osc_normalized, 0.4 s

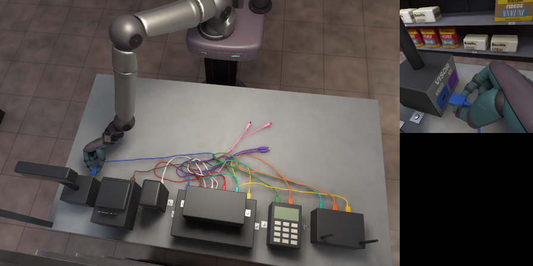R 609 -401 840, 70 -3 -71, 2 -100 7, 8, tips 19 29 124, 16 59 125, 6 46 62, -10 44 55, -22 42 51. Base. Camera 872 137 1950, -38 -13 -91, -17 98 -7

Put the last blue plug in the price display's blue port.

[0.010, -0.008, 0.000, -0.031, 0.019, 0.052, 1.00, 0.000, 0.000, 0.000, 0.000, 0.000, 0.000, 0.000, 0.000, 0.000, 0.000, 0.000, 0.000, 0.000, 0.000, 0.000, 0.000, 0.000, 0.000]
